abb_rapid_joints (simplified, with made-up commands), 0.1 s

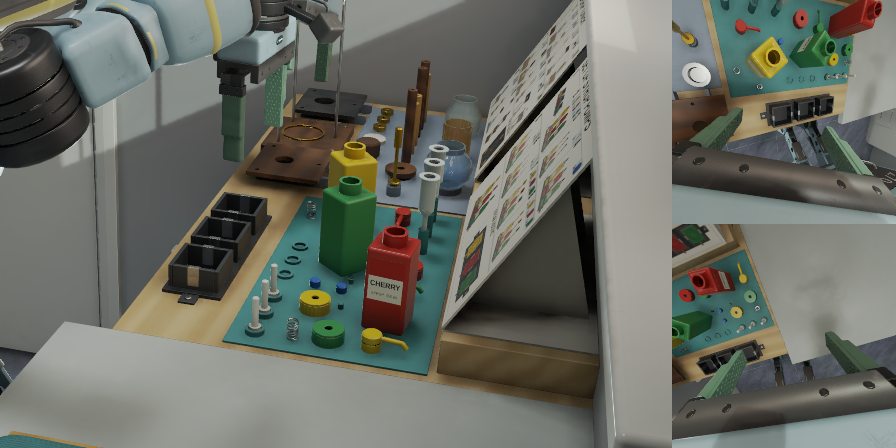R joints 127 14 -74 82 -81 110 -109, 504 -43 309, 0 -1 -100, 0 -100 1, 110. L joints 73 87 -28 109 114 -93 15, 408 422 240, 9 -40 -91, -18 -91 38, 110. Torso joints 409. Base. Camera 887 -1062 717, -24 87 -43, 95 30 6
T_ROB_R: MoveAbsJ [127.4,14.1,-73.7,82.5,-81.4,110.3,-108.6], v10, fine, tool0;
T_ROB_R: g_MoveTo 110.0;
T_ROB_L: MoveAbsJ [72.9,86.6,-28.4,108.5,113.7,-93.5,15.5], v10, fine, tool0;
T_ROB_L: g_MoveTo 110.0;
Set_torso [408.9];
Set_base [0.0,0.0,0.0];

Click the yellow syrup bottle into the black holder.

T_ROB_R: MoveAbsJ [127.6,13.9,-73.2,82.3,-81.5,110.7,-108.5], v30, fine, tool0;
T_ROB_L: MoveAbsJ [88.0,83.3,-42.8,108.4,112.6,-94.4,12.5], v800, fine, tool0;
Set_torso [406.7];
Set_base [-0.1,0.1,0.0];
